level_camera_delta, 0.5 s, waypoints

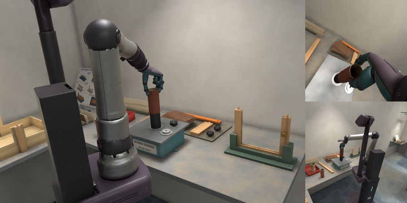R -28 340 1173, 0 100 0, 76 0 65, 48, tips 15 15 124, 24 78 125, 6 78 125, -10 43 56, -22 42 51. Base. Camera 1427, -3 32 95, 100 9 0

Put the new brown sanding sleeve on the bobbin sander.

R499572499500501500485t501517497i499490498m500492498r500500500l501499501 B501500500
